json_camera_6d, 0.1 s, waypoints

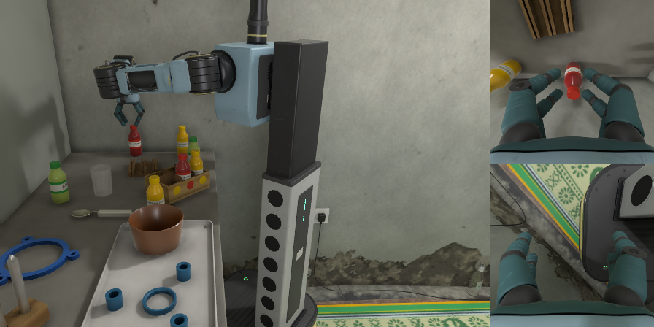R 207 355 1604, 17 96 24, -57 29 -77, 112, tips 19 -66 131, 19 66 131, -19 66 131, -19 -66 131. L -451 -166 1417, -4 89 46, -100 0 -9, 31, tips 19 24 131, 19 -24 131, -19 -23 131, -19 23 131. Base. Camera 1359, 3 -93 -38
{"right": {"position": [0.207, 0.355, 1.604], "rotation": [0.802, 0.008, -0.598, -0.573, 0.292, -0.765], "gripper": 0.112, "thumb": [0.019, -0.066, 0.131], "index": [0.019, 0.066, 0.131], "middle": [-0.019, 0.066, 0.131], "ring": [-0.019, -0.066, 0.131]}, "left": {"position": [-0.451, -0.166, 1.417], "rotation": [0.077, 0.459, -0.885, -0.996, 0.001, -0.086], "gripper": 0.031, "thumb": [0.019, 0.024, 0.131], "index": [0.019, -0.024, 0.131], "middle": [-0.019, -0.023, 0.131], "ring": [-0.019, 0.023, 0.131]}, "base": [0.000, 0.000, 0.000]}

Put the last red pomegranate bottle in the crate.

{"right": {"position": [0.207, 0.355, 1.603], "rotation": [0.802, 0.007, -0.598, -0.573, 0.292, -0.766], "gripper": 0.112, "thumb": [0.019, -0.066, 0.131], "index": [0.019, 0.066, 0.131], "middle": [-0.019, 0.066, 0.131], "ring": [-0.019, -0.066, 0.131]}, "left": {"position": [-0.453, -0.184, 1.426], "rotation": [0.077, 0.459, -0.885, -0.996, 0.002, -0.085], "gripper": 0.032, "thumb": [0.018, 0.024, 0.132], "index": [0.019, -0.025, 0.131], "middle": [-0.019, -0.024, 0.131], "ring": [-0.019, 0.024, 0.131]}, "base": [0.000, 0.000, 0.000]}
